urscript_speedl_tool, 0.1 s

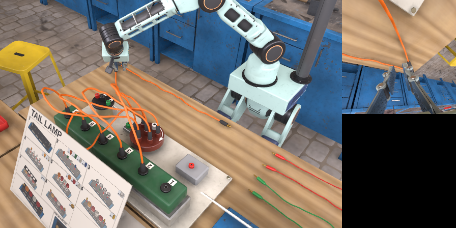R -195 798 1147, -3 83 56, -100 0 -5, 21. Base. Camera 905, 2 68 73, 100 -2 0

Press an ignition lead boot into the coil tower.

speedl(in_tool([0.006, 0.045, 0.158, -0.18, -0.49, -0.24]), a=5)
rq_move(216)
set_base([0.000, 0.000, 0.00])
